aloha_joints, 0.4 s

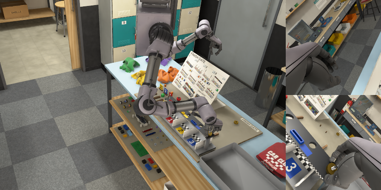R joints -25 47 120 59 -54 -34, 341 -355 160, 1 -2 -100, 67 74 -1, 33, tips 15 23 124, 23 71 125, 5 71 125, -11 40 65, -27 38 59. L joints 9 18 125 16 -96 10, 479 329 324, 0 0 -100, -100 0 0, 17, tips 15 -31 124, 22 -62 126, 5 -63 125, -11 -40 66, -27 -38 59. Torso joints 783. Base. Camera -69 -1525 1203, 2 82 -57, 100 1 4
[0.159, 0.317, 2.183, 0.280, -1.671, 0.180, 0.17, 0.015, -0.031, 0.124, 0.022, -0.062, 0.126, 0.005, -0.063, 0.125, -0.011, -0.040, 0.066, -0.027, -0.038, 0.059, -0.437, 0.814, 2.086, 1.038, -0.947, -0.585, 0.34, 0.015, 0.023, 0.124, 0.023, 0.071, 0.125, 0.005, 0.071, 0.125, -0.011, 0.040, 0.065, -0.027, 0.038, 0.059, 0.783, 0.000, 0.000, 0.000]

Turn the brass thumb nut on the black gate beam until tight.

[0.158, 0.318, 2.183, 0.282, -1.670, 0.181, 0.18, 0.015, -0.031, 0.124, 0.022, -0.062, 0.126, 0.005, -0.063, 0.126, -0.011, -0.040, 0.066, -0.027, -0.038, 0.059, -0.086, 0.694, 1.843, 1.339, -1.642, -1.460, 0.34, 0.015, 0.023, 0.124, 0.022, 0.071, 0.125, 0.005, 0.071, 0.125, -0.011, 0.040, 0.066, -0.027, 0.038, 0.059, 0.783, 0.000, 0.000, 0.000]
